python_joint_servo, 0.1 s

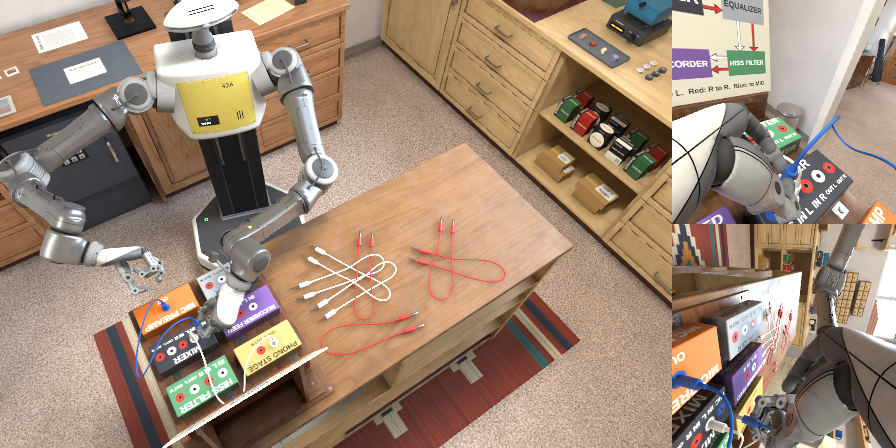R joints 46 72 -29 104 122 -52 -108, 671 -268 184, 74 38 -55, -45 89 1, 12, tips 17 31 122, 18 71 124, 7 47 80, -11 43 71. L joints 72 16 -58 69 58 -41 73, 777 -179 116, -11 -71 -69, -99 15 0, 0, tips 18 -40 122, 19 -64 124, 7 -49 68, -11 -47 60. Torso joints 672. Base. Camera 1316 14 1288, -53 17 -83, 28 96 2
right.servo_j([0.800, 1.253, -0.513, 1.817, 2.134, -0.912, -1.879])
right.gripper.move(0.012)
right.move_thumb(0.017, 0.031, 0.122)
right.move_index(0.018, 0.071, 0.124)
right.move_middle(0.007, 0.047, 0.080)
right.move_ring(-0.011, 0.043, 0.071)
left.servo_j([1.256, 0.286, -1.008, 1.198, 1.018, -0.714, 1.267])
left.gripper.move(0.000)
left.move_thumb(0.018, -0.040, 0.122)
left.move_index(0.019, -0.064, 0.124)
left.move_middle(0.007, -0.049, 0.068)
left.move_ring(-0.011, -0.047, 0.060)
torso.move(0.672)
base.move(0.000, 0.000, 0.000)

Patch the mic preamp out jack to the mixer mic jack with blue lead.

right.servo_j([0.814, 1.243, -0.519, 1.822, 2.121, -0.911, -1.871])
right.move_index(0.018, 0.072, 0.123)
right.move_ring(-0.011, 0.044, 0.071)
left.servo_j([1.255, 0.285, -1.008, 1.198, 1.014, -0.715, 1.270])
left.move_thumb(0.017, -0.046, 0.119)
left.move_index(0.019, -0.058, 0.122)
left.move_middle(0.007, -0.049, 0.067)
